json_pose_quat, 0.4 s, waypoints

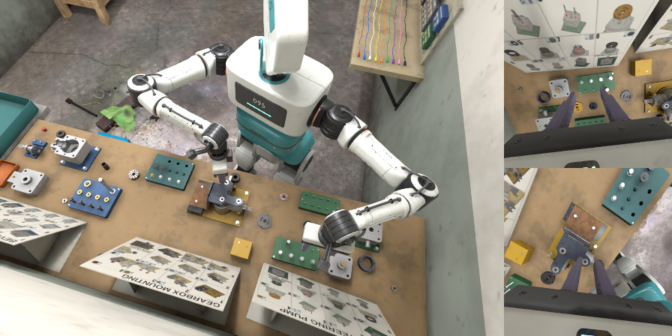R 349 -18 146, 1 0 -100, -72 -70 -1, 28. L 400 400 212, 0 0 -100, 35 -94 0, 60. Base. Camera 674 333 1090, -39 -26 -88, -59 81 2
{"right": {"position": [0.349, -0.018, 0.146], "rotation": [0.003, -0.921, 0.389, -0.002], "gripper": 0.028}, "left": {"position": [0.400, 0.400, 0.212], "rotation": [0.001, 0.984, 0.177, 0.001], "gripper": 0.060}, "base": [0.000, 0.000, 0.000]}

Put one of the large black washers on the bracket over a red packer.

{"right": {"position": [0.376, -0.108, 0.149], "rotation": [0.003, -0.892, 0.453, 0.000], "gripper": 0.040}, "left": {"position": [0.400, 0.400, 0.213], "rotation": [0.000, 0.984, 0.177, 0.001]}}
